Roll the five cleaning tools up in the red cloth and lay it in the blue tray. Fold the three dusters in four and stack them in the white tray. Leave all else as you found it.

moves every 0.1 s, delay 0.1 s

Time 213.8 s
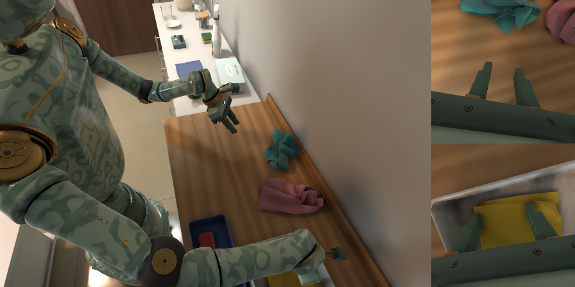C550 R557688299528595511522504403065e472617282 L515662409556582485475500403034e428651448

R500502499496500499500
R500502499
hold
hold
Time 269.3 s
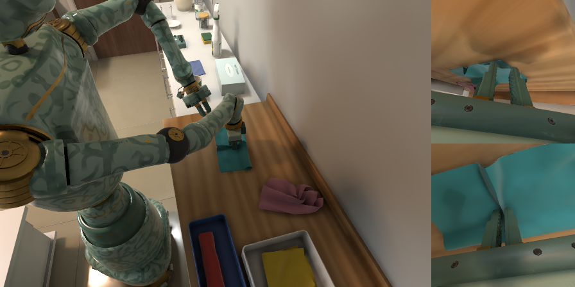C550 R515691408510599500492500600007e468618352 L491682442549575455567500574020e427586496

R500491499500500500495
R499487499
R499484500
R500483500
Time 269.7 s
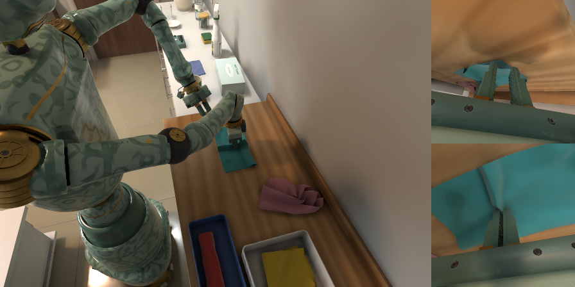C550 R515687408510599500492501600003e469617350 L491682442549575455567500574020e427586496

R500489500
hold
hold
hold
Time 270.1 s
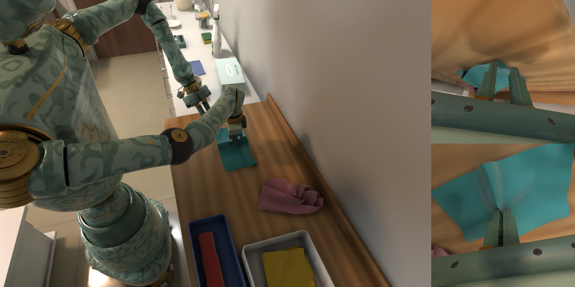C550 R515683408510599500492501600003e471616348 L491682442549575455567500574020e427586496

hold
R500495499
R500489499
R500485499
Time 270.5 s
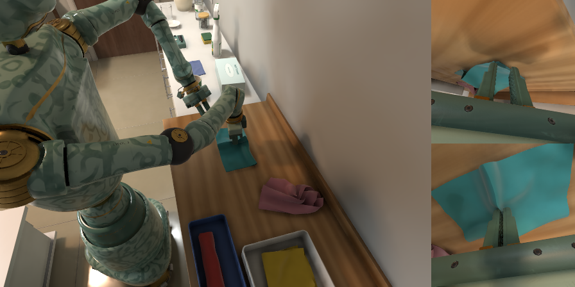C550 R515682408510599500492501600003e471615348 L491682442549575455567500574020e427586496

R501483499
R501480498
R501477498
R501474498
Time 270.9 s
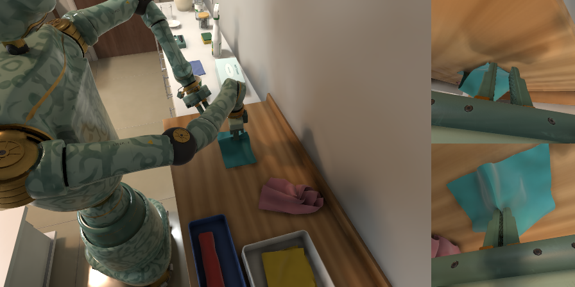C550 R515675408510599500492501600003e473612346 L491682442549575455567500574020e427586496

R500473498501500501500
R501474498
R501476497
R501478498
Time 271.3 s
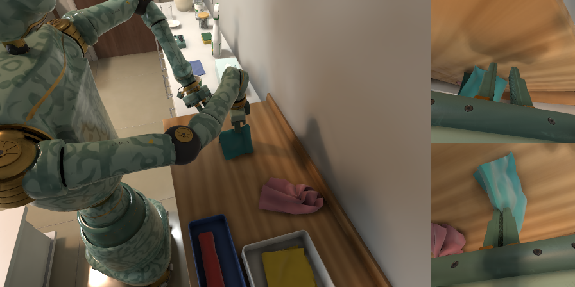C550 R516663407510600501492500600003e476607343 L491682442549575455567500574020e427586496

R501482499e503487499
R501485499
R500489498
R500493499
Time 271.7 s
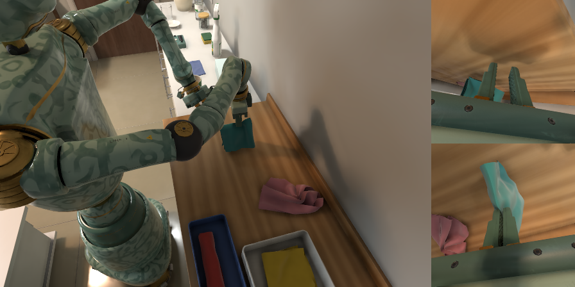C550 R517655406510600501491500600003e477602342 L491682442549575455567500574020e427586496

hold
hold
hold
hold
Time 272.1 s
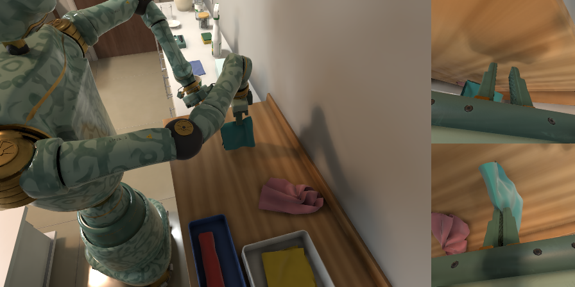C550 R517653406510600501492500600003e478602342 L491682442549575455567500574020e427586496

hold
hold
hold
hold
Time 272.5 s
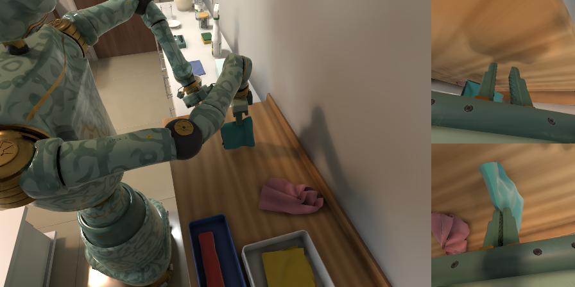C550 R517653406510600501492500600003e478602342 L491682442549575455567500574020e427586496

R501498495501503499500
R504496490503506498500
R505495488504506498500
R506496487504506498500
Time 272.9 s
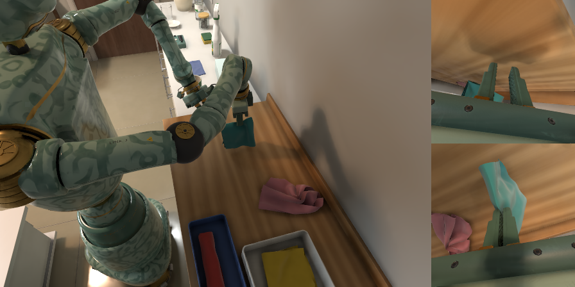C550 R518652403512599503497497600003e479602336 L491682442549575455567500574020e427586496

R507495486504507498500
R507494484504508498500
R509493481505508498500
R510493479505508497500
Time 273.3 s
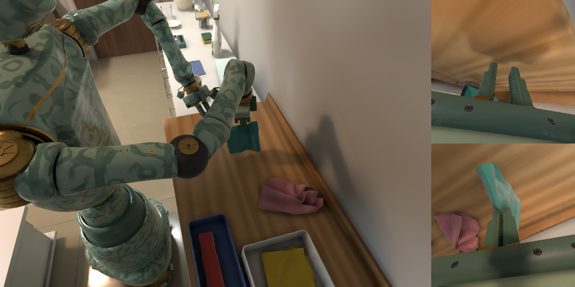C550 R521651398515599508507491599003e481602329 L491682442549575455567500574020e427586496

R511492476505509497500
R513491473505509497500
R515491470506510498500
R516491467506510497500
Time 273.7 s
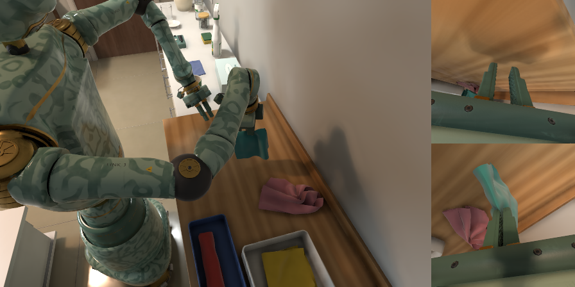C550 R526647387521597513519483597003e483602316 L491682442549575455567500574020e427586496

R517490464506511497500
R518490462506511497500
R520491460507512496500
R521492459507512496500
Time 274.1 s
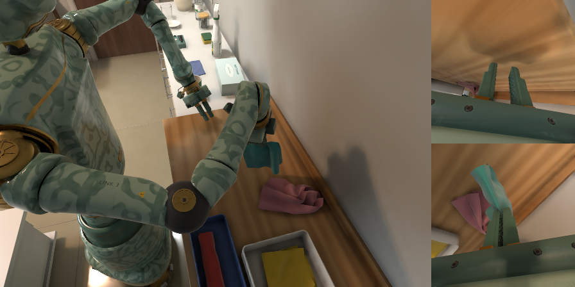C550 R533643372528594518533473590003e481602300 L491682442549575455567500574020e427586496

R521494457507512496500
R521495456507512496500
R522496455507512496500
R522499455506513496500
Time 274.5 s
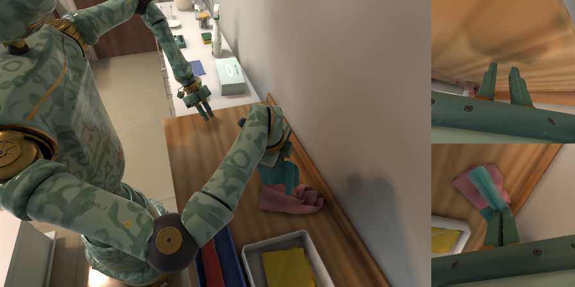C550 R543640353538590522547461579003e477604285 L491682442549575455567500574020e427586496

R521500457506513496500
R521501458507512496500
R520502459507511496500
R518504461507511496500e489502483
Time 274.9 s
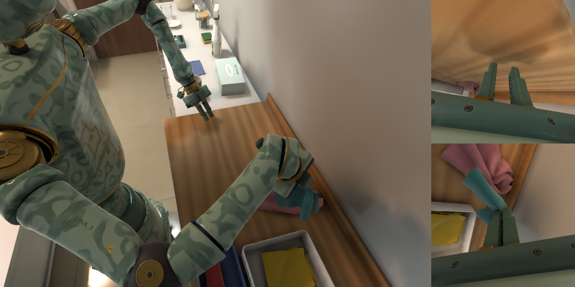C550 R552640334547585523558450565003e472605275 L491682442549575455567500574020e427586496

R517505464506511496500e490502486
R516505466506511496500e492503489
R515505469506511496500
R513505472505510496500
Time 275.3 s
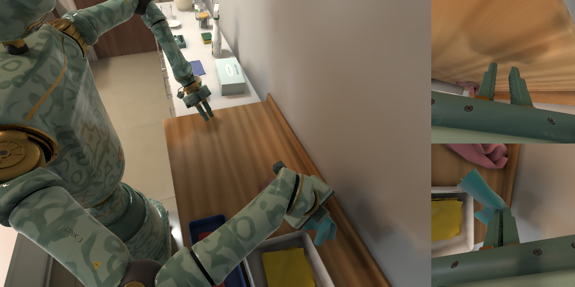C550 R560642317556580523564441549003e467607269 L491682442549575455567500574020e427586496

R512504475505509497500
R510504478505508497500
R509503481504508497500
R508503483504508497500
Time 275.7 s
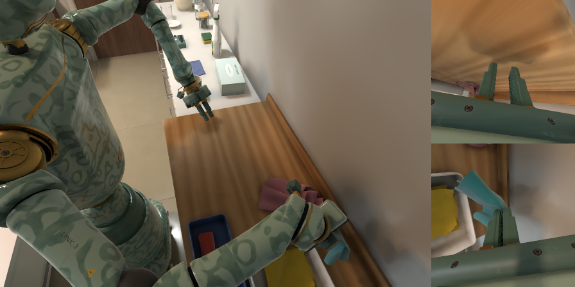C550 R566645306562575521567435535003e465608266 L491682442549575455567500574020e427586496

R507503486504508497500
R506502487504507497500
R505501488504506498500
R504501490504506498500
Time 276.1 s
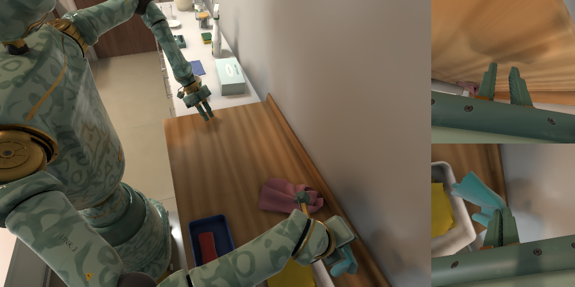C550 R569646299568572518568430523003e464610265 L491682442549575455567500574020e427586496

R502501494
hold
R500499500500501500500
hold
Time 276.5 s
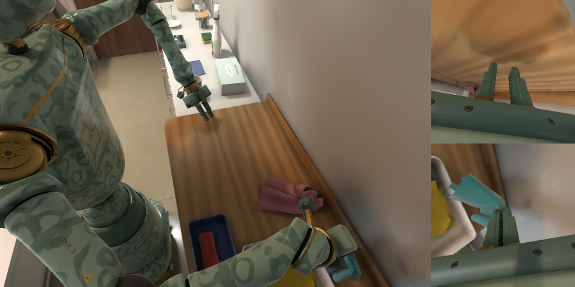C550 R570647296570570517568428517003e463610265 L491682442549575455567500574020e427586496

hold
hold
hold
hold
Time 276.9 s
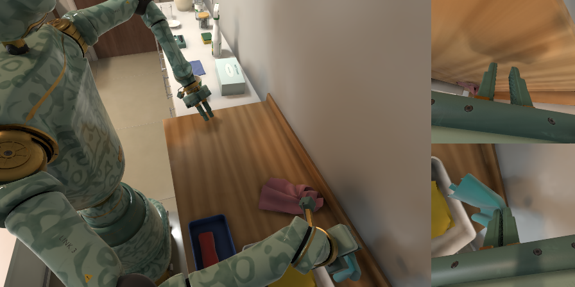C550 R570647296570570516568428516003e463610265 L491682442549575455567500574020e427586496

hold
hold
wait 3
R508501503
R516502505
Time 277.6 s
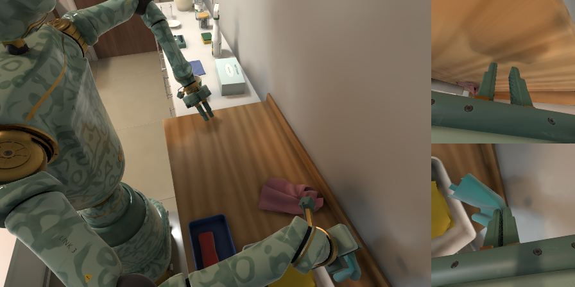C550 R570647296570570516568428516003e463610265 L491682442549575455567500574020e427586496

R516503504
R511505503500500499500
R505508501
R501511499
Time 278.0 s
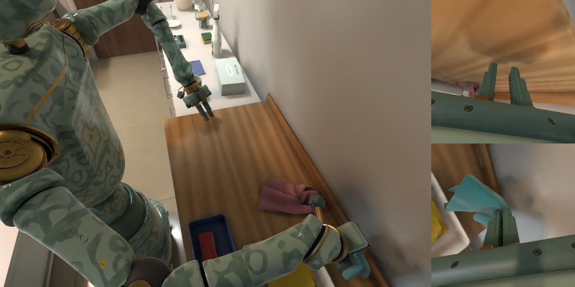C550 R577648298570570517568428516003e468611272 L491682442549575455567500574020e427586496

R500512500
R499513500
R496510499
R493507498501500500500
